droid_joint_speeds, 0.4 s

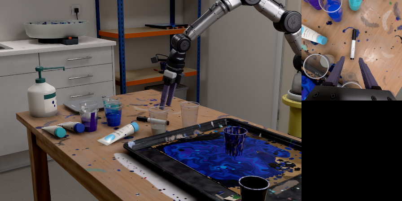R joints 23 33 16 79 -15 41 -130, 495 -248 882, 12 -23 -97, -89 -46 0, 45. Camera 1329 896 1284, -54 -80 -26, -83 56 -2

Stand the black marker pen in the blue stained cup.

[0.01, 0.03, 0.01, -0.01, -0.01, -0.03, 0.01, 0.44]
